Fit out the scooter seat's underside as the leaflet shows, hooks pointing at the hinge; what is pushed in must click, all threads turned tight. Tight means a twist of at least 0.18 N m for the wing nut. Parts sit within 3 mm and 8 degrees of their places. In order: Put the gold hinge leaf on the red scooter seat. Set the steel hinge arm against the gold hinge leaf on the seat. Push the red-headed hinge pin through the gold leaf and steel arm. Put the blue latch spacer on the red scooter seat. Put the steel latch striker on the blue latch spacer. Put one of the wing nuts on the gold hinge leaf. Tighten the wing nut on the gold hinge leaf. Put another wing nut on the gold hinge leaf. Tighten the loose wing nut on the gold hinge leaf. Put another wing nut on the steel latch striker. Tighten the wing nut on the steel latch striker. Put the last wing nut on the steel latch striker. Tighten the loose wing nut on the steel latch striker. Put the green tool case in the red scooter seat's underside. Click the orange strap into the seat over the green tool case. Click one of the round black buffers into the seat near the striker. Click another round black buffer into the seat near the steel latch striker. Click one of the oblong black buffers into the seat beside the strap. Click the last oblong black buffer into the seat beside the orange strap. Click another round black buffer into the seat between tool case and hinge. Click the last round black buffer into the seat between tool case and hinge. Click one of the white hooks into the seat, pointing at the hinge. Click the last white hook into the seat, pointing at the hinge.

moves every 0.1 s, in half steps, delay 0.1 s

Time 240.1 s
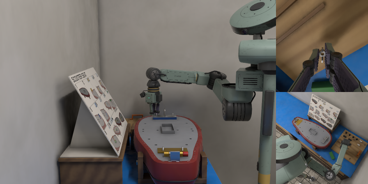C509 R521592644500600500556500583011e610545660

R508436407500442500500
R509434409498442499500
R508434407498442499500
R508436407499442498500
R508436407500442500500
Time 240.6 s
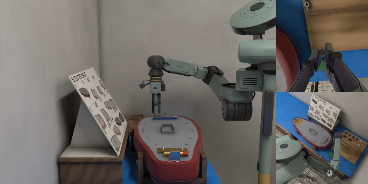C509 R524576621500600500509500600011e604538658

R508436405498440499500
R508438405498440499500
R505444403499440498500e432482479
R507450401500438500500
R508468398500436500500
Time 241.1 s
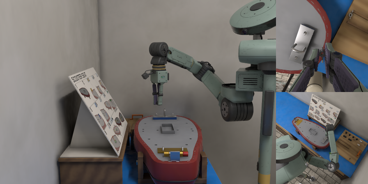C509 R526560596500600501457499590011e590532653

R509486394498434499500
R509500394498434499500
R509506392498434501500
R509510392500434500500
R509512392500432500500
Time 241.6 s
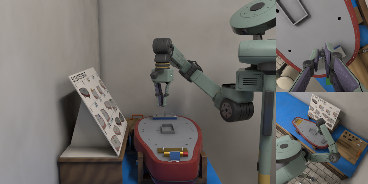C509 R528558569500600500414500551011e570530645

R509512394498434501500
R509512394498434501500
R509510394498434501500
R507510395499434498500
R509512394499434498500
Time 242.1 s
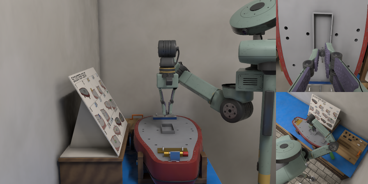C509 R530560542500600501400500494011e549529628

R509512392498432501500
R509510394498434501500
R510510396498434501500
R509510394498434501500
R508510397498436501500
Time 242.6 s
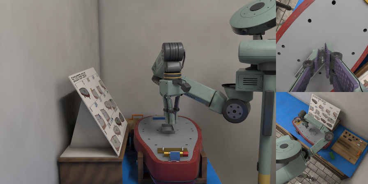C509 R533563514500600501421501438011e532531602

R508510397498436501500
R509512392498434501500
R509512392498434501500e493494403
R508512397498434501500e500490407
R505516418499448502500
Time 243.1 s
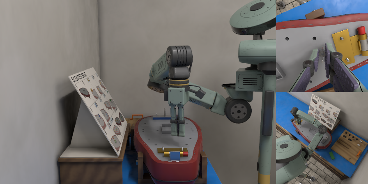C509 R535566487501600501468501405011e525533575

R502520444499464502500
R501516471498482501500
hold
hold
hold
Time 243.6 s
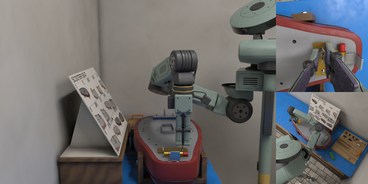C509 R536569477500600500490500400011e525534563

hold
R499502502
R499504502
R501506502
R500508500
R500510500
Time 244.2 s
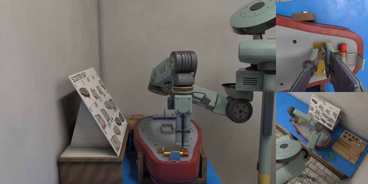C509 R536570477500600500490500401011e525535563

R500512500
R500512500
R500510500
hold
hold
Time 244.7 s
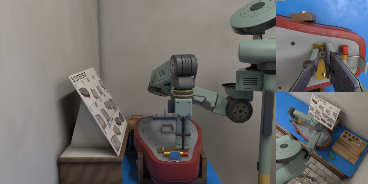C509 R536573477500600500490500401011e525536564

R498504501500544500500
R500504500500588500500
R500504500500614500500
R500504500500612500500
R500504500500614500500
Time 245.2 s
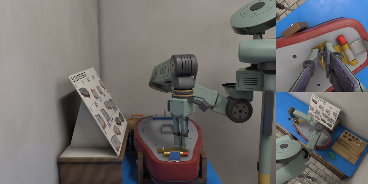C509 R536573477500600500437500423011e526532565

R500504500500616500500e505488503
R500504500500614500500e502496501
R500504500500614500500e498508499
R500504500500616500500e500500500
R498504501500614500500e498502501
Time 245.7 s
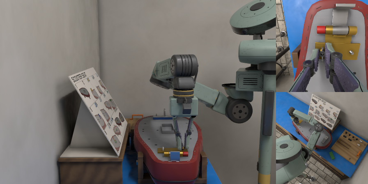C509 R536573477500600500401500512011e528528566

R498504501500614500500e501498502
R498504501500606500518e501500502
R500504500500572500500
R500504500500530500500
hold
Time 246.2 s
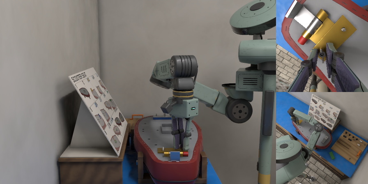C509 R536573477500600500439500580020e528528566

hold
hold
R498498501
R493490504
R487482506
R478484502
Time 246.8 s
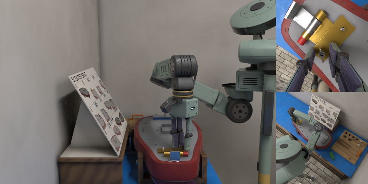C509 R536573477500600500440500580029e528527566

R469494500
R469502515
R474500528
R486488526
R503480512
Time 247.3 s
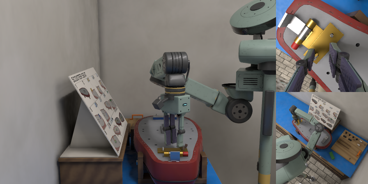C509 R530571480500600500440500580030e528527569

R532480502
R548490502e504494499
R545502505
R534510503
R516514498
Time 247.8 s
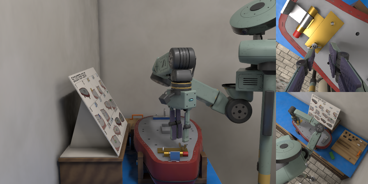C509 R536568482500600500440500580029e529526570

R502518493
R488514485
R477506477
R468502480
R457500487
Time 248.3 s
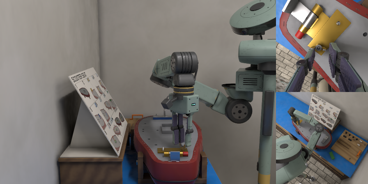C509 R537571479500600500440500580029e529527568

R461500510
R472498528
R486488526
R499480513
R529480501
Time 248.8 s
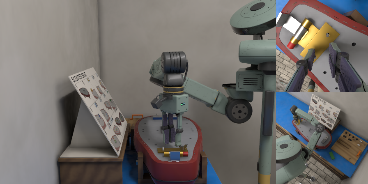C509 R529570481500600500440500580029e528528570

R548490502
R545502505
R534510503
R516516498
R504518493
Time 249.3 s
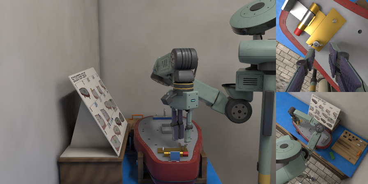C509 R538568482500600500440500580029e529525570

R488514485
R477506477
R466502480
R458500488
R461500510
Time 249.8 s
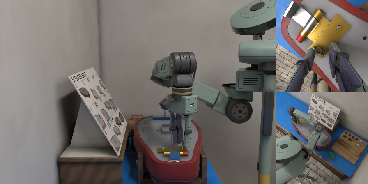C509 R535571478500600500440500580029e529526567

R472498526
R486488524
R503480512
R532480502
R548490502e502494499
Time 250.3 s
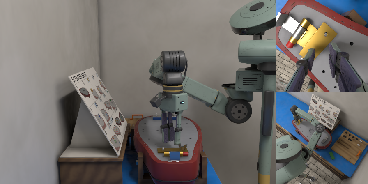C509 R529569481500600500440500580029e529526570

R545502505
R532510504
R518516499
R505518495
R498514494
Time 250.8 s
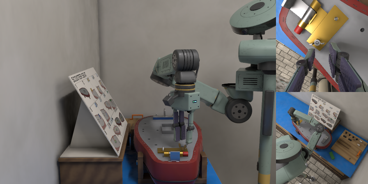C509 R539569482500600500440500580029e529525570

hold
hold
hold
R489500490
R476500479
